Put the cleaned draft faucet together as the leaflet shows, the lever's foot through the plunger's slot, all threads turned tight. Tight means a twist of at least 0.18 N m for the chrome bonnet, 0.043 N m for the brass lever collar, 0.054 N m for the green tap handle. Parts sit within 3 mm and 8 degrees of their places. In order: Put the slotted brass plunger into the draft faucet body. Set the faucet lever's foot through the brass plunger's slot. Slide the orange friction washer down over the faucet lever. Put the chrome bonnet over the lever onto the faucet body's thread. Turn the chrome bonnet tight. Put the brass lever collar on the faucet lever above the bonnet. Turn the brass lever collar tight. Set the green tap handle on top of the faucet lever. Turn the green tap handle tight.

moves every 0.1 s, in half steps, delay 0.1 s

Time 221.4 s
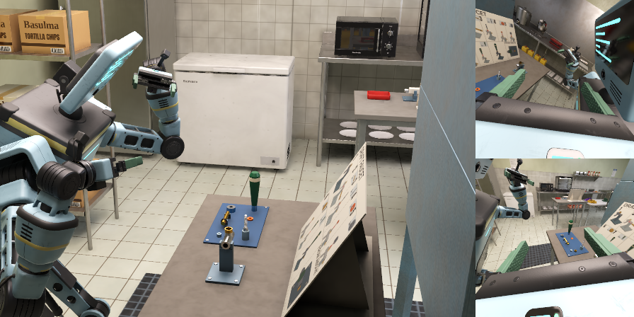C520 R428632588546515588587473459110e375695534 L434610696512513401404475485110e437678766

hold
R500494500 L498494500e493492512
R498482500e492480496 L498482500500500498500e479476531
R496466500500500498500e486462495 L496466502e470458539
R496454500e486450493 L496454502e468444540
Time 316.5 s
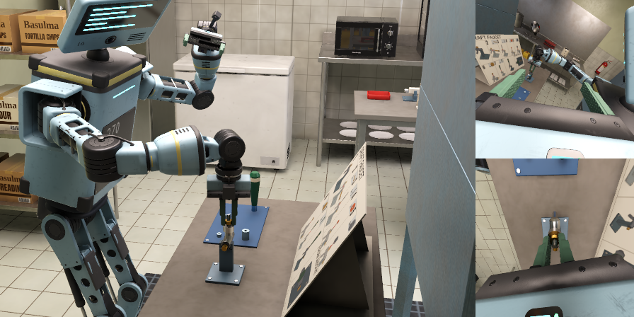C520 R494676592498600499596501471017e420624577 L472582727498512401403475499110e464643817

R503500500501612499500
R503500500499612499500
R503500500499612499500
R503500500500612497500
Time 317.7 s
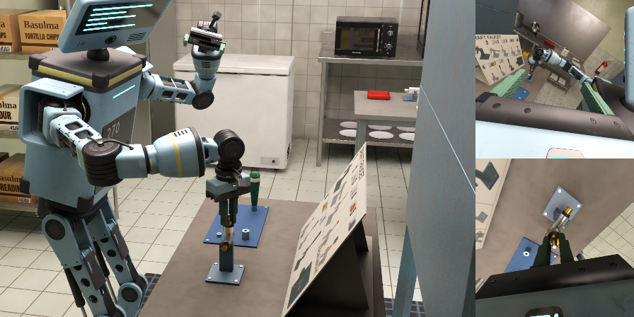C520 R494676592499600501409499458017e419627578 L472582727498512401403475499110e464643817

R501500499500612500500
R501500499499612499500
R501500499500612500500
R501500499500608500500
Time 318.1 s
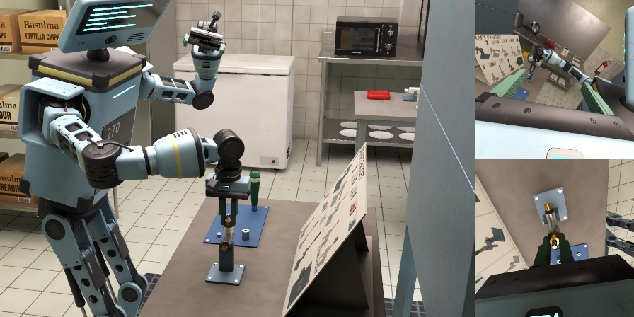C520 R494676592499600501409499540017e419628578 L472582727498512401403475499110e464643817

R500500500499574499500
hold
R500500500500504500500
hold
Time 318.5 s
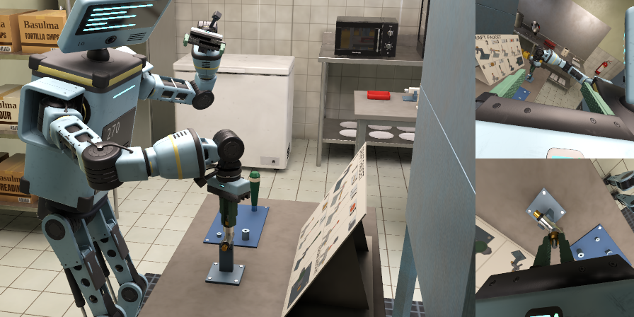C520 R494676592499600500426499568017e419629578 L472582727498512401403475499110e464643817

R500500500500500500510
hold
hold
hold
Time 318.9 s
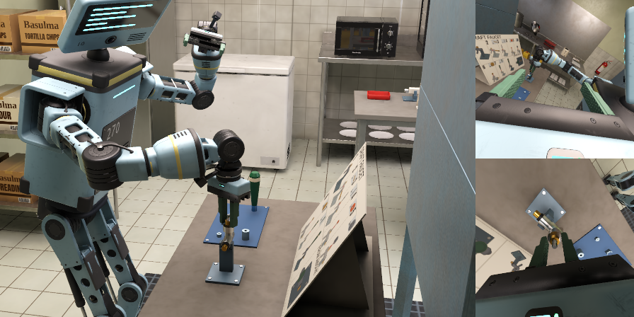C520 R494676592499600500426499568027e419629578 L472582727498512401403475499110e464643817

R499500499500498500500
R499500499500462500500
R500500500500418500500
R501500501500396500500
R500500500500390500500
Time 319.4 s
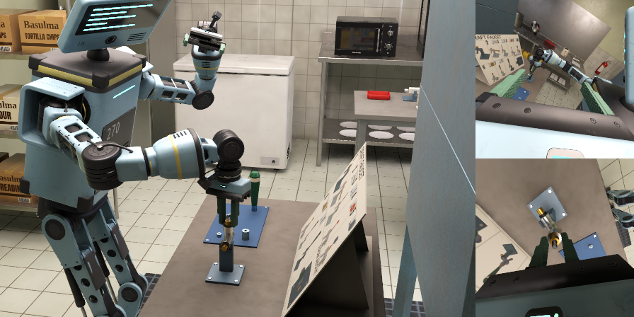C520 R494676592499600500406499534027e419628578 L472582727498512401403475499110e464643817

R500500500500388500500e500488497
R500500500500390500500
R500500500499390499500
R500500500499390499500
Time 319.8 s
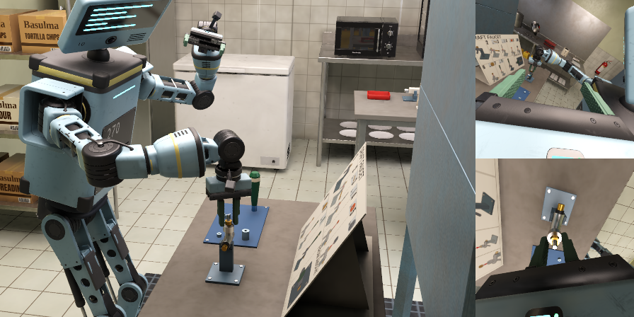C520 R494676592499600500412499452027e419627577 L472582727498512401403475499110e464643817

R500500500500390500500
R500500500500392500500
R500500500500426500500
R500500500500470500500
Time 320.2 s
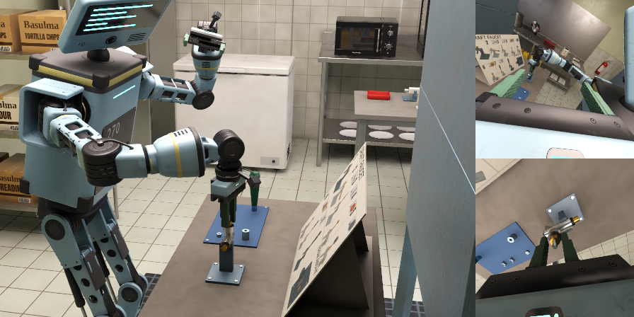C520 R494676592499600500472500404027e419626577 L472582727498512401403475499110e464643817

hold
hold
R500500500500502500474
hold
hold
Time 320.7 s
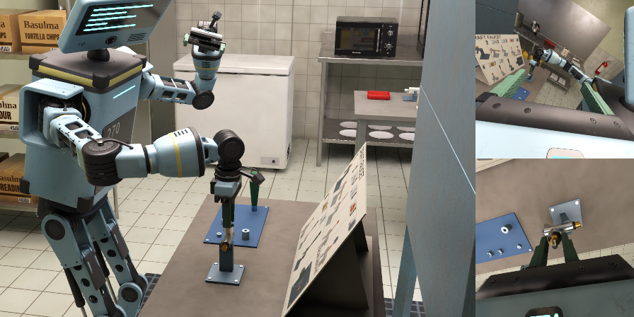C520 R494676592499600500478500402019e419626577 L472582727498512401403475499110e464643817

R500500500
R500500500500514500500
R500500500500554500500
R500500500500586500500
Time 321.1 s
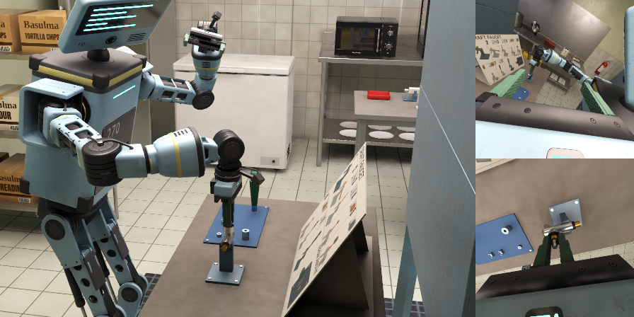C520 R494676592499600500468500405017e419626577 L472582727498512401403475499110e464643817

R500500500500598500500
R500500500500600500500
R503500500500600500500
R503500500500596500500
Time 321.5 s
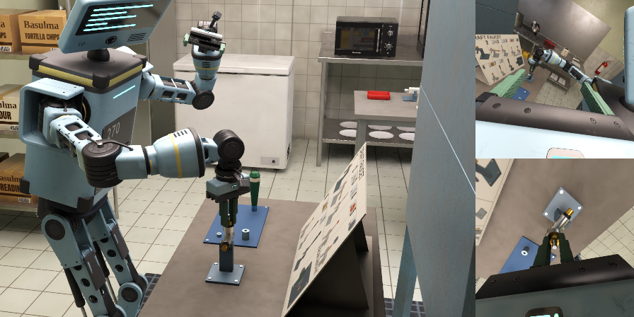C520 R494676592499600500409499460017e419627578 L472582727498512401403475499110e464643817

R501500499500590500500e500496500
R501500499500582500500
R501500499500572500500
R501500499500560500500
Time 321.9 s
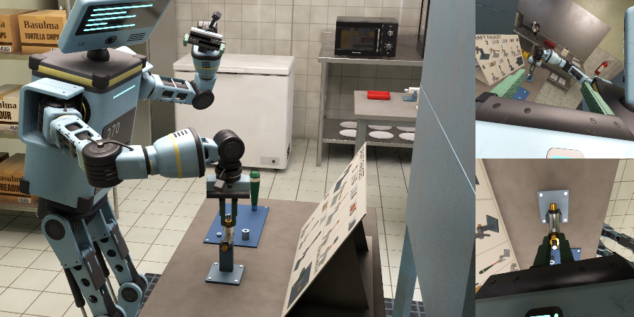C520 R494677592499600500402499520017e419627578 L472582727498512401403475499110e464643817

R503500500500552500500
R503500500500544500500
R501500499501536499500
R501500499501530499500
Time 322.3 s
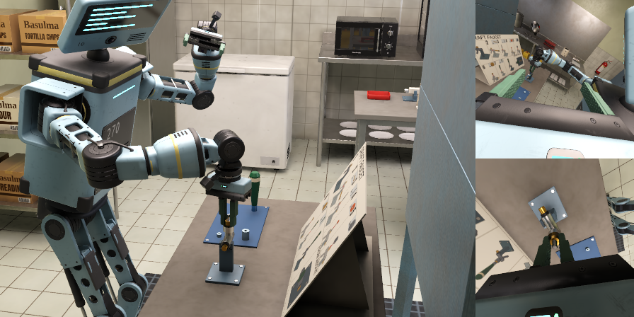C520 R494677592499600500415499552017e419628578 L472582727498512401403475499110e464643817

R501500499500526500500
R501500499500522500500
R501500499500518500500
R501500499500514500500
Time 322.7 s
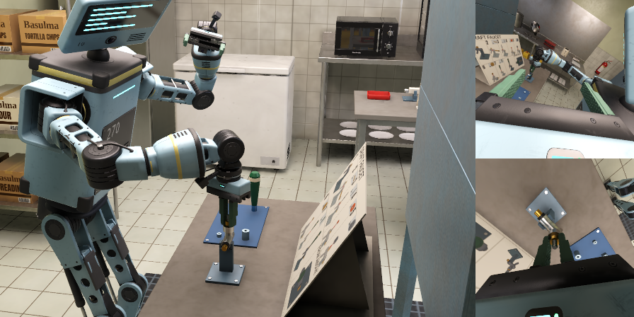C520 R494677592499600500424499564017e419628578 L472582727498512401403475499110e464643817

hold
hold
R501500499499500499511
hold
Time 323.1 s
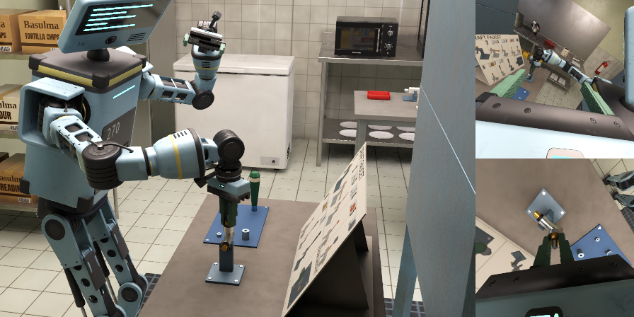C520 R494677592499600500427499568019e419628578 L472582727498512401403475499110e464643817

R501500499500500500500
hold
hold
hold
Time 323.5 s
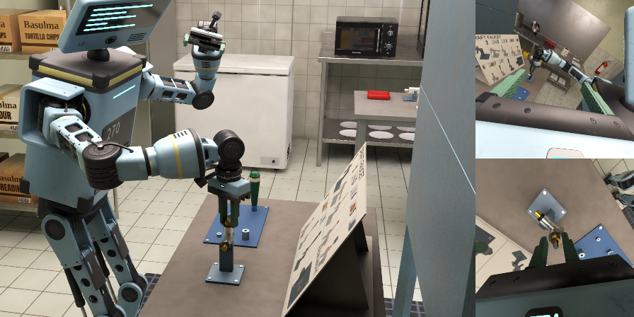C520 R494676591499600500427500568028e419628578 L472582727498512401403475499110e464643817

R502484517500498497526
R508468539499490493500
R521466573495462480500
R531474604491432470500
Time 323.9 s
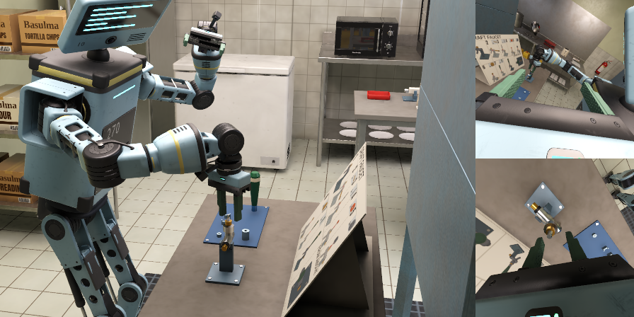C520 R498671603510599498415510552054e420627578 L472582727498512401403475499110e464643817

R533480612484412465500
R531484607477402469500
R530488606471398475500e530490524
R527490606468398483500
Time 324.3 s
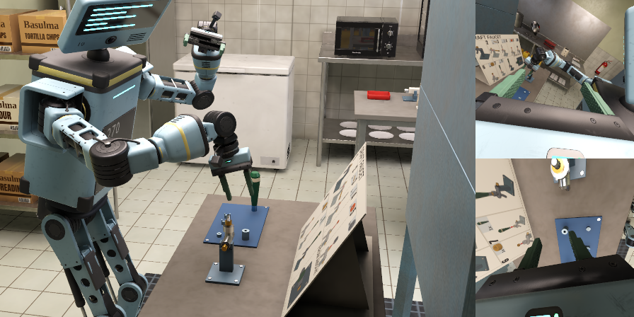C520 R505668624531595497405530488054e425627582 L472582726498512401403475499110e464643817

R523492607465398494500
R521494608464398506500
R520496607467400514500
R517500607471400524500
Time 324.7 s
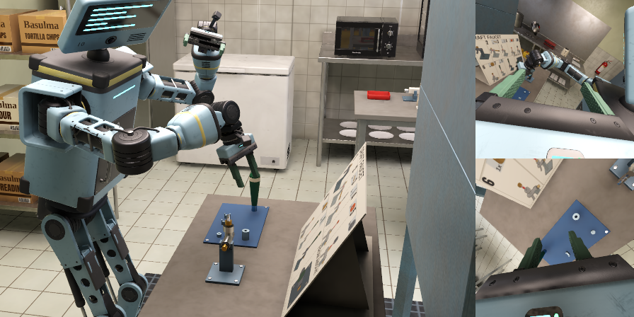C520 R510666647530595498443516420054e439623595 L472582727498512401403475499110e464643817

R516502605476400530500
R515504604485406533500
R512508595492428529500
R510512584496454523500
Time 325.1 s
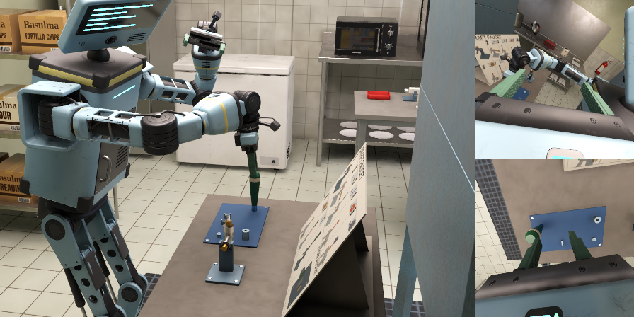C520 R514668670507600499504499400054e452619620 L472582727498512401403475499110e464643817

R509518560499476514500
R507520534
R504514513
R500504503500500500500
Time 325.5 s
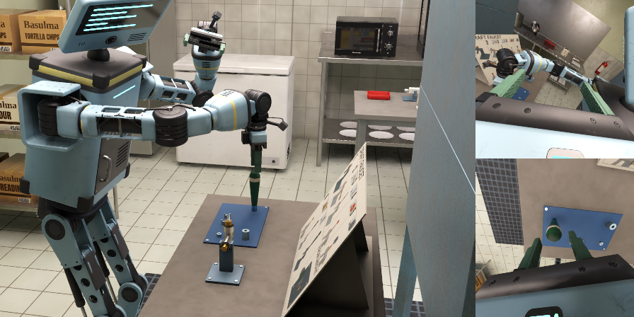C520 R515671679500600500515500401054e454620632 L472582727498512401403475499110e464643817

R500500500
hold
hold
hold
hold
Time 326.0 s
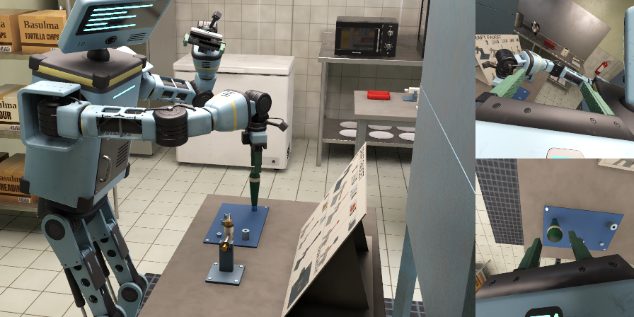C520 R515671679500600499515499401054e454620632 L472582727498512401403475499110e464643817

R497514500
R496528501
R494540500
R496546498
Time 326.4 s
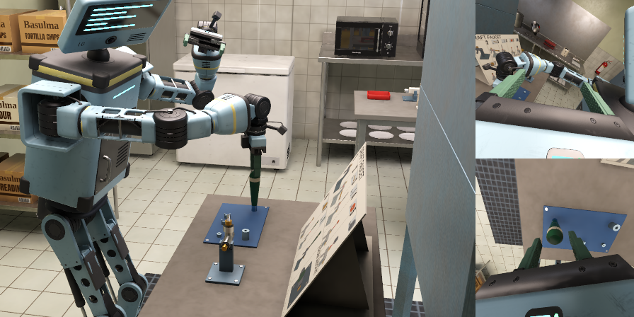C520 R515676679500600499515499401054e454623631 L472582727498512401403475499110e464643817

R497540500
R499528501
R501512501501500499500
hold
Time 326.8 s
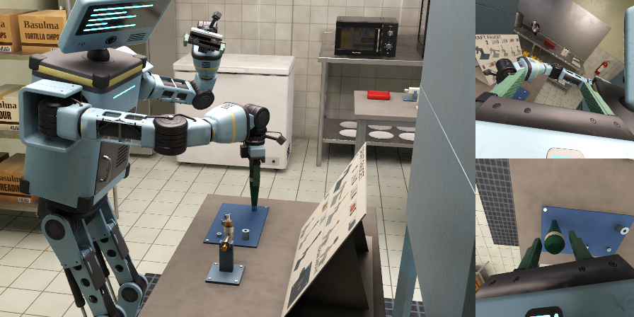C520 R514683679500600500515500401054e454626631 L472582727498512401403475499110e464643817

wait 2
R499500499500500500460
R499500499500500500460
R500500500500500500460
R500500500500500500461
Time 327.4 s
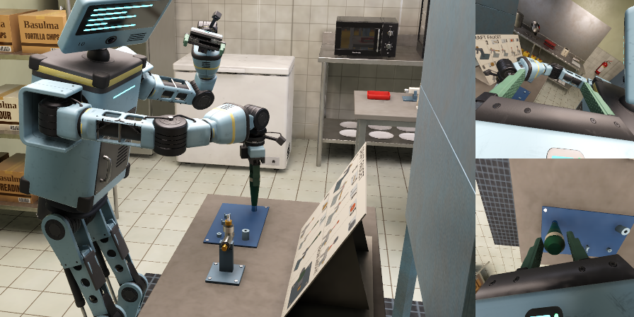C520 R514683679500600500515500401034e454626631 L472582727498512401403475499110e464643817

hold
hold
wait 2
R500476497
R499452487500496500500
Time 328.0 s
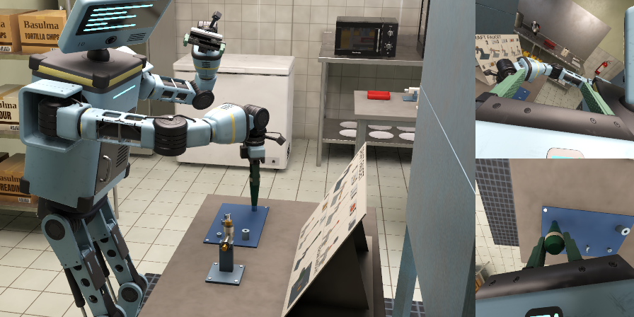C520 R514681679500600500515500401034e454625630 L472582727498512401403475499110e464643817

R489440450500478500500
R481442412499454501500
R480446396499426501500
R481454403499404501500
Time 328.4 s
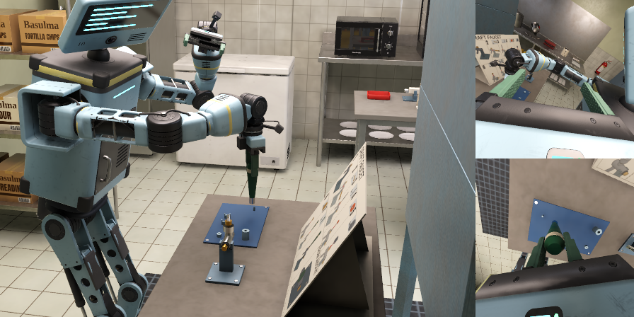C520 R511668663500600500547500412034e450619616 L472582726498512401403475499110e464643817

R481458409499396501500
R482460413499396501500
R482462413499398501500
R482462413499398501500
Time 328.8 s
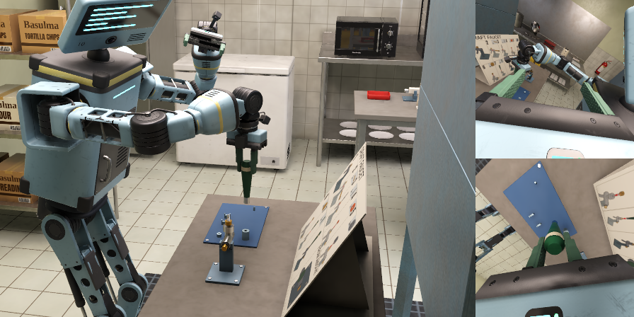C520 R506659643500600500596500471034e443615601 L472582727498512401403475499110e464643817

R483464414499400501500
R483464414497400500500
R483466417497402500500
R485466419499404501500
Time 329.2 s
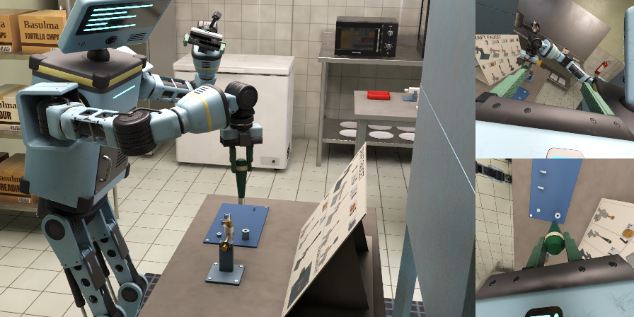C520 R502651623500600499586500552034e435612591 L472582727498512401403475499110e464643817

R485466419500406500500
R483468417500406500500
R482470416499414501500
R482468410499430501500
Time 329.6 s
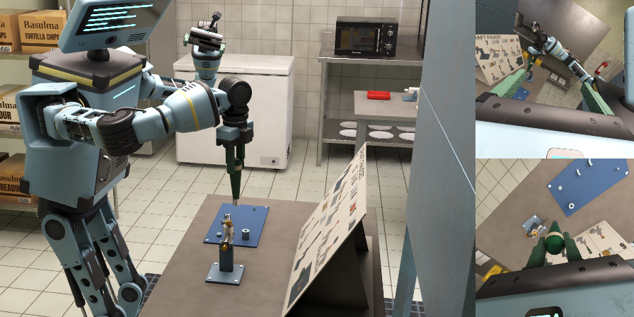C520 R497644604500600500536500593034e427609583 L472582727498512401403475499110e464643817

R483474414500450500500
R487488433499474499500
R493498460497490500500
R498500483
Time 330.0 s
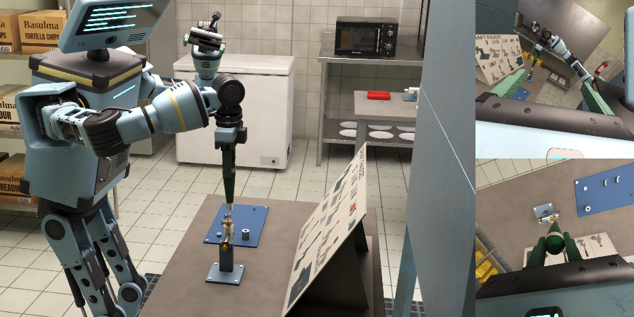C520 R495641592500600500519500598034e422608579 L472582726498512401403475499110e464643817

R500500497500500500500
hold
hold
hold
hold
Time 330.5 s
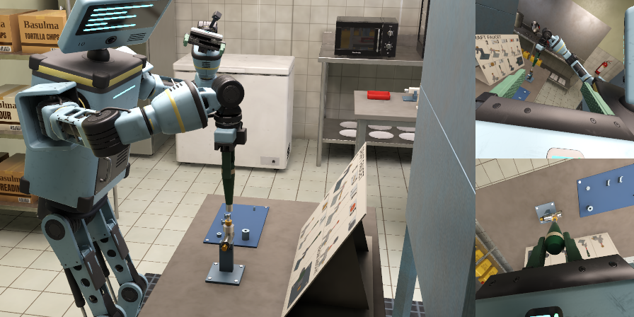C520 R495641591500600500519500598034e422608579 L472582727498512401403475499110e464643817

hold
R500502500
R500506500500500503500
R500510500501500504500
R501512501501500504500
R500512500
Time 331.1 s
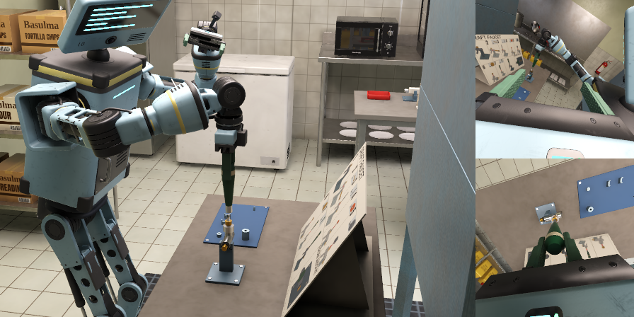C520 R495643592498600500519500598034e423609580 L472582727498512401403475499110e464643817

R500510500
R499510499
R500512500
R500512500
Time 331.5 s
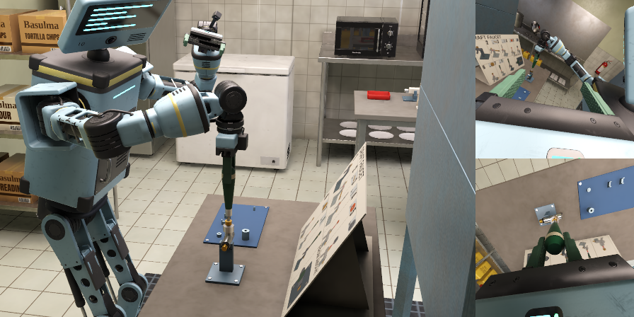C520 R495645592497600500519500598034e422610579 L472582727498512401403475499110e464643817

R500510500
R500508500
R500506500
hold
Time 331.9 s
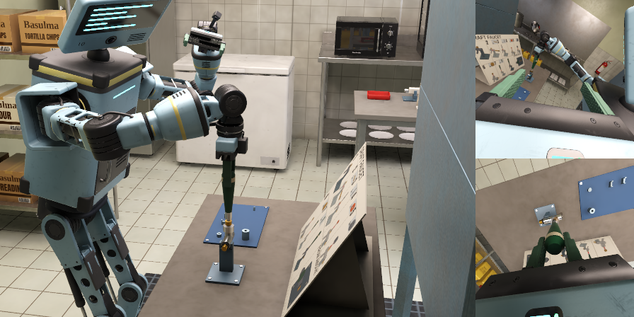C520 R495647592497600500519500598034e422611579 L472582727498512401403475499110e464643817

hold
R501506501501548501500
R501506501500596500500
R501506501501612499500e496498496
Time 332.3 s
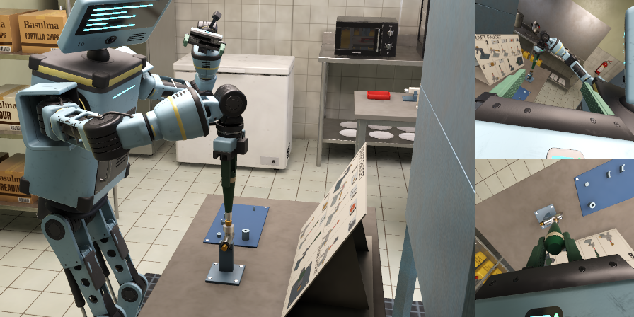C520 R495647592497600501551501586034e422611579 L472582727498512401403475499110e464643817

R501506501501612499500
R501506501501614499500
R503506500501614499500
R504506502501616499500
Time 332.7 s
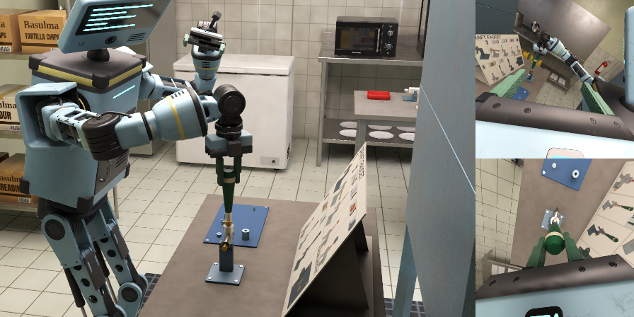C520 R494647591498600501598501518034e421611579 L472582727498512401403475499110e464643817

R504506502501614499500
R504506502501614499500
R504506502500614497500
R504506502500614497500e493498495
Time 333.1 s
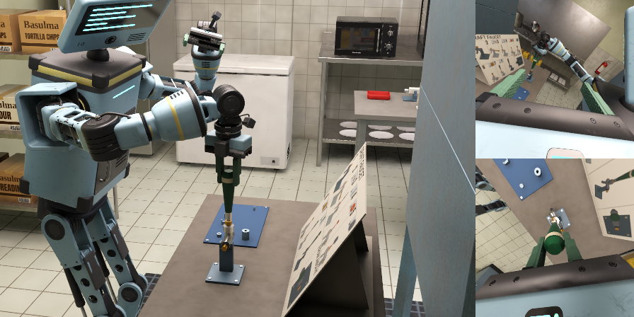C520 R494647592500600501578501437034e421611578 L472582727498512401403475499110e464643817

R504506499500614497500
R504506499500614497500
R504506499500616497500
R504506499499616499500
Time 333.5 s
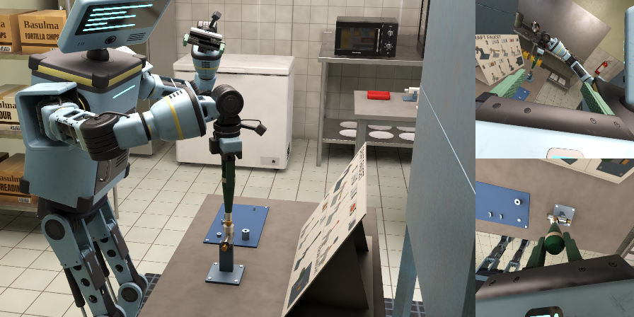C520 R494647592500600500504500400034e421611578 L472582727498512401403475499110e464643817

R504506499499614499500
R504506499499614499500
R504506499499614499500
R503506497500616500500e501496501
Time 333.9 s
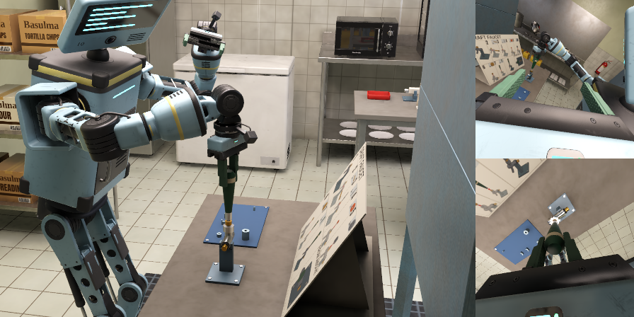C520 R494647592500600498427499432034e421611578 L472582727498512401403475499110e464643817

R503506497500614500500
R503506497500614500500
R503506497500614500500
R501506499500616500500
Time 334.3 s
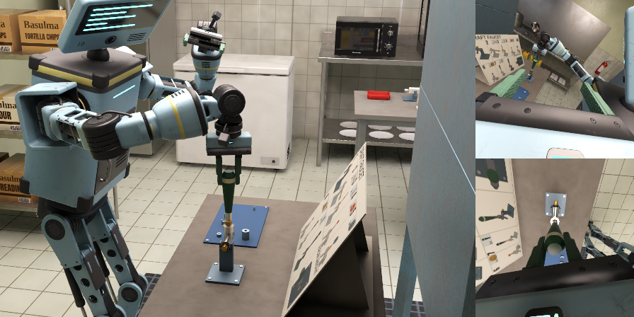C520 R494647592498600498401498510034e422610579 L472582727498512401403475499110e464643817

R501506499500616500500
R501506499500616500500
R501506499500606500500
R501506499500566500500
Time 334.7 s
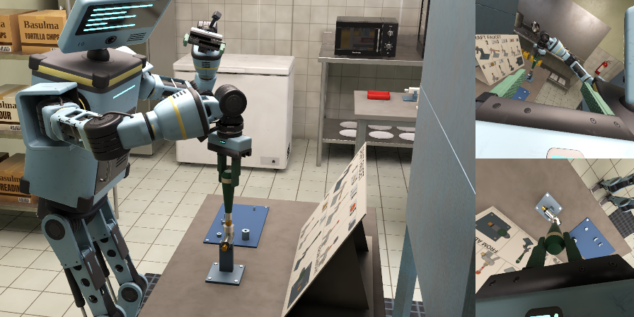C520 R495647592497600499446499584034e423611580 L472582727498512401403475499110e464643817

R501506499500524500500
hold
hold
R501500499
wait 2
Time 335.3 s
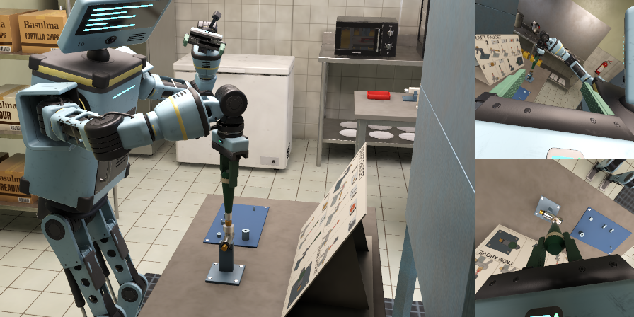C520 R495647592497600499450499587034e423611580 L472582727498512401403475499110e464643817

hold
R500500500
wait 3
R500500500500500500510
hold
hold
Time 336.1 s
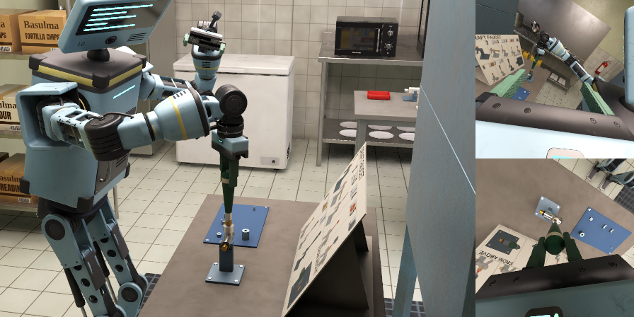C520 R495647592497600499450499587044e423611580 L472582727498512401403475499110e464643817

hold
hold
R500502500500468500500e496488498
R501504499500422500500
R501504499501394499500
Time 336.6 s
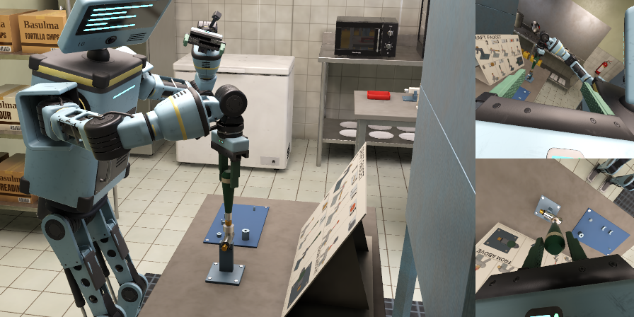C520 R495648592497600499435499576044e422609579 L472582727498512401403475499110e464643817

R500506500500384500500
R500502500500382500500
R500500500500382500500
R500500500500384500500e494494497
